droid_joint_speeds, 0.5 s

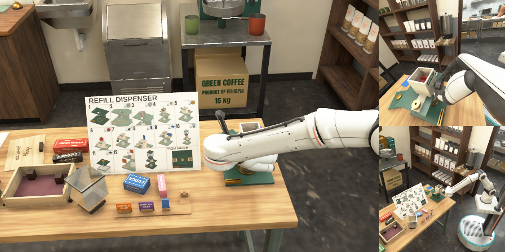R joints -24 36 88 -84 103 151, 682 21 168, 53 -42 -74, -59 -81 4, 19, tips 24 38 176, 23 93 178, 9 64 89, -15 61 79, -31 59 72. Torso joints 531. Base. Camera 126 718 940, 63 -48 -61, -63 -78 -3

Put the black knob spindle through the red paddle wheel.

[0.01, 0.01, -0.02, 0.01, 0.02, -0.05, 0.97, -0.003, 0.000, 0.000, 0.000, 0.000, 0.000, 0.000, 0.000, 0.000, 0.000, 0.000, 0.000, 0.000, 0.000, 0.000, 0.000, 0.000, 0.000, 0.000]
